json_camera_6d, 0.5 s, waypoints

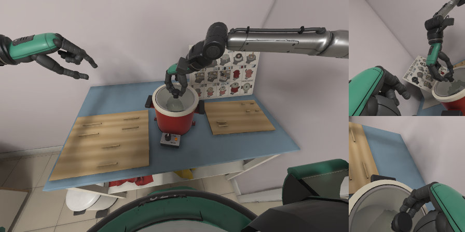R 7 -99 463, 0 63 78, -76 -51 40, 29, tips 14 25 124, 24 68 125, 6 68 125, -10 40 59, -21 40 53. L -256 -137 345, 51 27 82, -72 66 22, 17, tips 15 -25 124, 15 -69 125, 7 -44 74, -10 -40 66, -22 -39 59. Base. Head -9 48. Camera 513, 1 -62 -79
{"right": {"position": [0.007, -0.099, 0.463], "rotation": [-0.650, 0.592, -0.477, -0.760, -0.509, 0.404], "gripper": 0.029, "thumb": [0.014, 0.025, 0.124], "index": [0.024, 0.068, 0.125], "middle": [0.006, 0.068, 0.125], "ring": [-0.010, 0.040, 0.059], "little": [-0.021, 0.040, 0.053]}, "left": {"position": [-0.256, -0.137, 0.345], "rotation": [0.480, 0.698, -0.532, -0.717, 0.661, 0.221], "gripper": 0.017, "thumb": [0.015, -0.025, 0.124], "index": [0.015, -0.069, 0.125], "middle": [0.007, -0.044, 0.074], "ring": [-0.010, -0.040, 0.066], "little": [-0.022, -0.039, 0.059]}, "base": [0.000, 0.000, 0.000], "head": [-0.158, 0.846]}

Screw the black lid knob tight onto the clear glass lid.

{"right": {"position": [0.006, -0.097, 0.462], "rotation": [-0.980, -0.158, 0.120, 0.198, -0.765, 0.613], "gripper": 0.014, "thumb": [0.018, 0.041, 0.120], "index": [0.023, 0.060, 0.123], "middle": [0.006, 0.060, 0.123], "ring": [-0.010, 0.042, 0.056], "little": [-0.021, 0.041, 0.051]}, "left": {"position": [-0.257, -0.137, 0.344], "rotation": [0.480, 0.698, -0.531, -0.717, 0.661, 0.221], "gripper": 0.016, "thumb": [0.015, -0.025, 0.124], "index": [0.015, -0.069, 0.125], "middle": [0.006, -0.044, 0.075], "ring": [-0.010, -0.040, 0.066], "little": [-0.021, -0.039, 0.059]}, "base": [0.000, 0.000, 0.000], "head": [-0.157, 0.846]}
